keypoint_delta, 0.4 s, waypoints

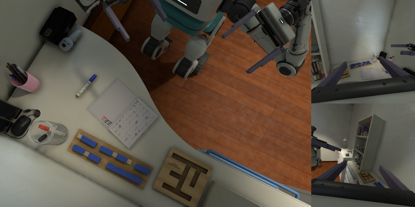R -25 670 378, 53 9 -84, -84 -7 -54, 128. L 273 687 299, -79 18 -58, -61 -23 76, 128. Base. Camera 1104, 1 98 19, 100 -1 0

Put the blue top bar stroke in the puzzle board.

R498501498501500500501501500 L498500498501501500501502500 B584497461
